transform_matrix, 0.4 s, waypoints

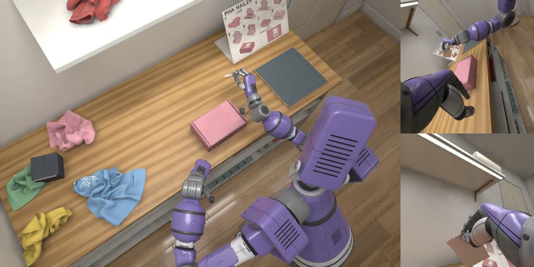R 636 -238 1035, 92 -5 -39, 31 -53 79, 0, tips 15 44 123, 23 54 125, 6 55 124, -10 43 56. L 397 192 982, 17 1 -98, -39 92 -6, 9, tips 15 -30 124, 16 -64 126, 6 -43 75, -10 -40 66. Base. Camera 153 443 2212, 29 -28 -92, -67 -75 2
right matrix: 0.247 0.312 0.918 0.636 0.847 -0.530 -0.048 -0.238 0.471 0.789 -0.395 1.035; gripper: 0.000; thumb: 0.015 0.044 0.123; index: 0.023 0.054 0.125; middle: 0.006 0.055 0.124; ring: -0.010 0.043 0.056
left matrix: -0.903 -0.392 0.173 0.397 -0.396 0.918 0.015 0.192 -0.165 -0.055 -0.985 0.982; gripper: 0.009; thumb: 0.015 -0.030 0.124; index: 0.016 -0.064 0.126; middle: 0.006 -0.043 0.075; ring: -0.010 -0.040 0.066
base: 0.000 0.000 0.000

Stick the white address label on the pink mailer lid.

right matrix: 0.247 0.311 0.918 0.635 0.847 -0.529 -0.049 -0.237 0.470 0.790 -0.394 1.036; thumb: 0.015 0.051 0.120; index: 0.023 0.050 0.123; middle: 0.006 0.052 0.123
left matrix: -0.903 -0.392 0.175 0.396 -0.396 0.918 0.013 0.193 -0.165 -0.058 -0.985 0.982; gripper: 0.010; thumb: 0.015 -0.029 0.124; index: 0.016 -0.064 0.125; ring: -0.010 -0.040 0.067
base: 0.002 -0.008 -0.013
